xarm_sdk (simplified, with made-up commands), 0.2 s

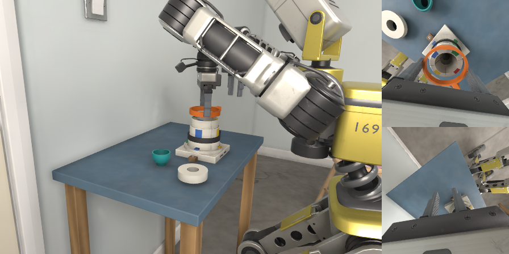R 320 -280 182, 0 0 -100, -93 37 0, 32. L 357 -66 151, -1 0 -100, 47 -88 0, 99. Base. Camera 45 754 333, 39 -88 -27, -91 -41 4
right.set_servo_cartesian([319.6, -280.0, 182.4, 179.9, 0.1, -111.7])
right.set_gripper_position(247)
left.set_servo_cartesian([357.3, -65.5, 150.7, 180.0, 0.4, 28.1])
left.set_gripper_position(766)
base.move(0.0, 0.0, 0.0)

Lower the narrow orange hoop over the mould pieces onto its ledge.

right.set_servo_cartesian([319.5, -280.1, 182.4, 179.9, 0.1, -111.7])
left.set_servo_cartesian([356.9, -65.3, 150.2, 180.0, 0.4, 28.1])
left.set_gripper_position(688)
base.move(-0.2, 0.0, 0.0)
